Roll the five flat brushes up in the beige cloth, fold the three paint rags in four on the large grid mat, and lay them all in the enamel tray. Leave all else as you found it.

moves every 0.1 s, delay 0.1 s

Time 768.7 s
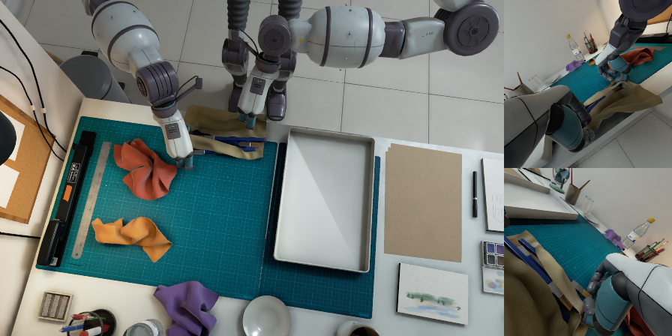C573 R452760340500600500518500402001t524542633i527573635m509554592e383706461 L495749366493600499525503597000t522450651i529431654m506431653e623686393

Rt501507497m500500496
Rm500500496
Rm500500496
Rm500500496
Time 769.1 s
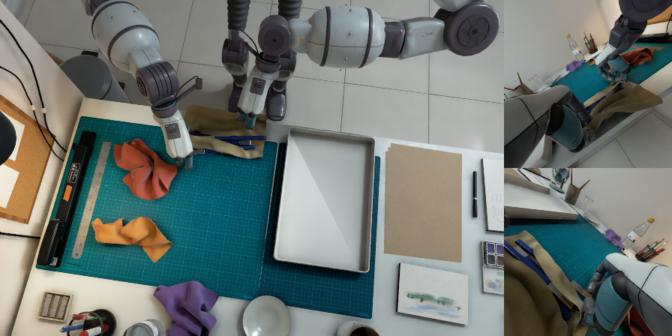C573 R452760340500600500518500402001t524542633i527572635m509554586e383706461 L495749366493600499525503597000t522450651i529431654m506431653e623686393

hold
Rm500500496
hold
hold
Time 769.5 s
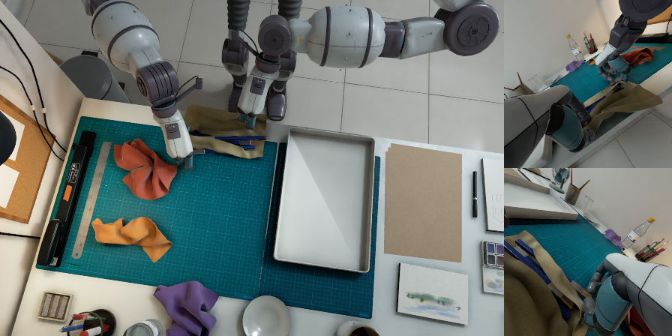C573 R452760340500600500518500402001t524542633i527572635m509554582e383706461 L495749366493600499525503597000t522450651i529431654m506431653e623686393

Ri501494497m500502498
hold
hold
hold
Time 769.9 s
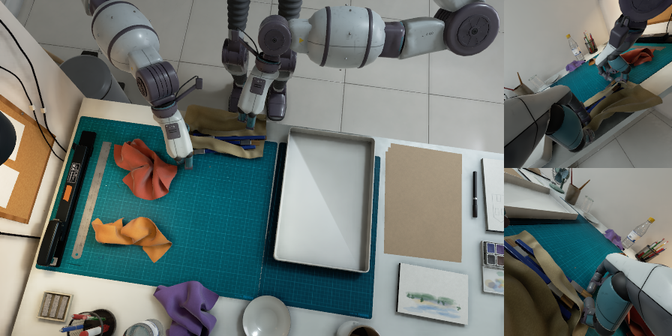C573 R452760340500600500518500402001t524542633i527572635m509556579e383706461 L495749366493600499525503597000t522450651i529431654m506431653e623686393

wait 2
R500499500
R499497500500500502500
R499495500
R499494500500500503500
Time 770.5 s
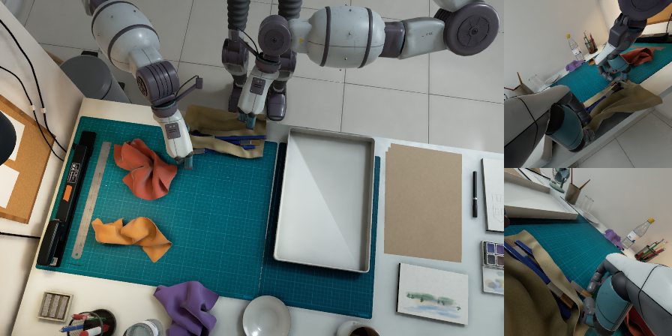C573 R451759340498600500518500402001t524542633i527572635m509556578e383706461 L495749366493600499525503597000t522450651i529431654m506431653e623686393

R498495500501500503500
R499495500501500503500
R497494500
R496492500500500503500
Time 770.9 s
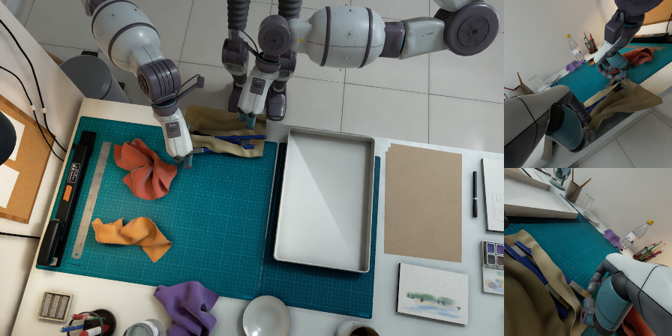C573 R451758340495600501518502402001t524542633i527572635m509556578e383706460 L495748366493600499525503597000t522450651i529431654m506431653e623686393

R494492500500499504500
R495492500501499504500e495494494
R494493500501500503500e495494494
R494492499501500503500
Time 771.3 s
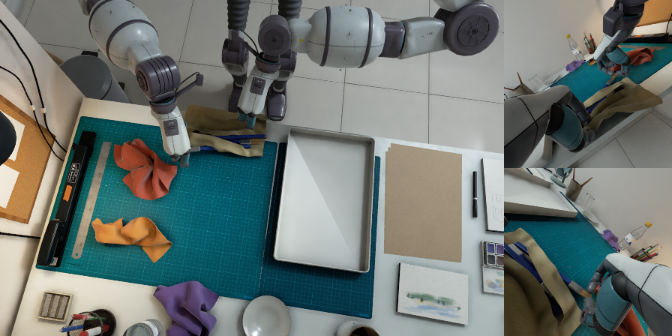C573 R448754340490600501518503402001t524542633i527572635m509556578e381704458 L495749366493600499525503597000t522450651i529431654m506431653e623686393

R494496501
R493496500500500501500
R492498500
R491498500
